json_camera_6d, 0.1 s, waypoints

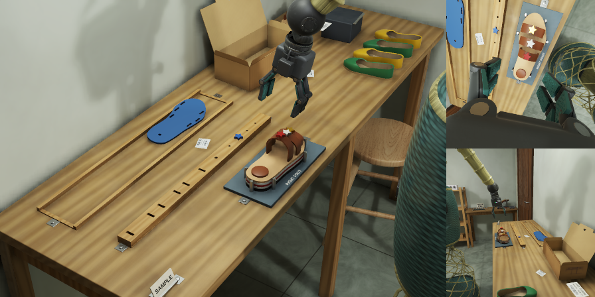R 142 -115 1647, -18 78 60, 81 46 -35, 81. Base. Camera 1080, 0 -82 -58
{"arm": {"position": [0.142, -0.115, 1.647], "rotation": [0.551, -0.428, 0.716, 0.814, 0.464, -0.350], "gripper": 0.081}, "base": [0.000, 0.000, 0.000]}

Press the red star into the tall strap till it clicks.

{"arm": {"position": [0.129, -0.116, 1.614], "rotation": [0.548, -0.412, 0.728, 0.806, 0.493, -0.328], "gripper": 0.080}, "base": [0.000, 0.000, 0.001]}
